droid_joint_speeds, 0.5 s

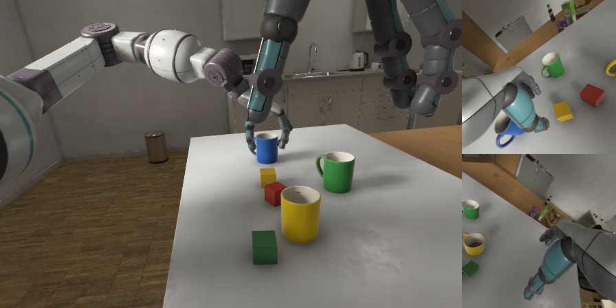R joints 146 47 -75 112 -101 96 -117, 709 -140 331, 0 0 -100, 100 0 0, 119, tips 21 -14 152, 30 130 154, 6 130 155. L joints 0 118 34 111 82 -48 48, 758 381 118, 0 0 -100, -100 0 0, 66, tips 21 -14 153, 29 -101 155, 6 -101 154. Torso joints 268. Camera 594 -373 373, 7 94 -35, 99 -9 -7

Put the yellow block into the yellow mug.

[0.00, 0.00, 0.00, 0.00, 0.00, 0.00, 0.00, 0.00, 0.000, 0.000, 0.000, 0.000, 0.000, 0.000, 0.000, 0.000, 0.000, -0.06, 0.04, 0.02, 0.07, 0.00, 0.11, -0.07, 0.45, 0.000, 0.000, 0.000, 0.000, 0.000, 0.000, 0.000, 0.000, 0.000, 0.000]
